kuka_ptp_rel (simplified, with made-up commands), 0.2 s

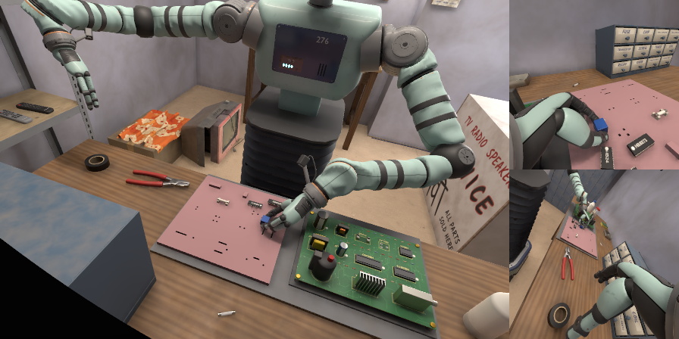R joints 2 80 18 88 144 -102 -31, 400 -500 201, -1 0 -100, 51 86 0, 81, tips 13 -10 103, 18 89 104, 3 90 105. L joints 40 46 -59 111 31 -43 105, 458 31 31, -3 -68 -73, -100 5 0, 10, tips 13 -24 105, 13 -58 106, 5 -36 62. Torso joints 223. Camera 888 86 525, -76 -18 -62, -32 94 11

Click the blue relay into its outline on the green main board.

L: GRIP(0.0)
L: SET_thumb({thumb_x 0.1, thumb_y -3.8, thumb_z 0.1})
L: SET_index({index_x 0.0, index_y 4.7, index_z -0.1})
